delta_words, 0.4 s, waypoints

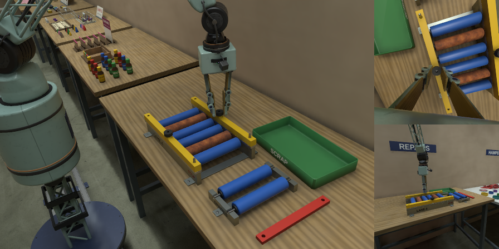R 63 601 1039, 0 100 0, -99 0 -10, 30. Base. Camera 715, -5 54 84, 100 10 0

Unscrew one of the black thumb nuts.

R up 1 ccw 37 close 30 B500500500
